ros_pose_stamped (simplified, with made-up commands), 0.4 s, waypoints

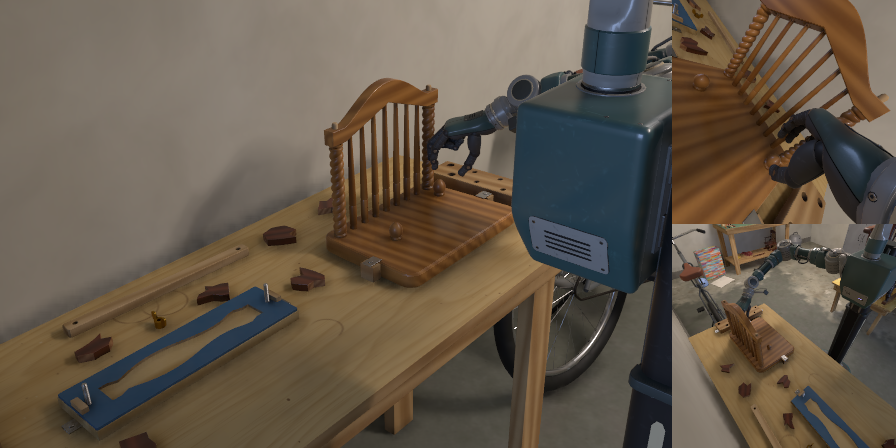R 548 -366 911, 28 12 -95, 80 53 29, 44, tips 15 17 124, 24 75 125, 6 76 126, -10 40 66, -21 39 59. Base. Camera -336 868 1558, 63 -63 -46, -72 -69 -5
pose: {position: {x: 0.5484, y: -0.3655, z: 0.9114}, orientation: {x: 0.471, y: 0.869, z: 0.118, w: 0.095}}
gripper: {position: 0.0436}
thumb: {thumb_x: 0.0149, thumb_y: 0.0172, thumb_z: 0.1244}
index: {index_x: 0.0242, index_y: 0.0755, index_z: 0.1254}
middle: {middle_x: 0.0059, middle_y: 0.0761, middle_z: 0.1255}
ring: {ring_x: -0.0095, ring_y: 0.0405, ring_z: 0.0656}
little: {little_x: -0.0212, little_y: 0.0392, little_z: 0.0594}
base: {forward: 0.0000, left: 0.0000, turn_left: 0.000}

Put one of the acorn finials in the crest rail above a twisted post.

pose: {position: {x: 0.5614, y: -0.3831, z: 0.8921}, orientation: {x: 0.405, y: 0.897, z: 0.139, w: 0.112}}
thumb: {thumb_x: 0.0150, thumb_y: 0.0175, thumb_z: 0.1244}
ring: {ring_x: -0.0096, ring_y: 0.0406, ring_z: 0.0657}
little: {little_x: -0.0207, little_y: 0.0391, little_z: 0.0585}
base: {forward: 0.0000, left: -0.0001, turn_left: 0.000}
